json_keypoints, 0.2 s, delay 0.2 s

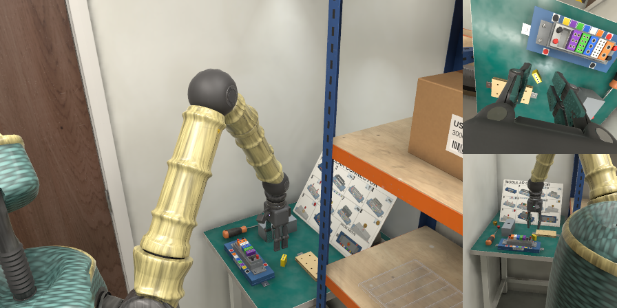R 547 -598 113, 0 0 -100, 95 32 0, 42. Camera -611 -378 1009, 90 -6 -43, -10 -99 -6
{"arm": {"points": [547.1, -597.6, 233.5, 517.4, -608.2, 113.6, 576.5, -588.1, 113.4]}}

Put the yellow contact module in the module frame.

{"arm": {"points": [550.0, -627.0, 219.8, 519.3, -619.4, 99.9, 580.0, -634.2, 99.7]}}
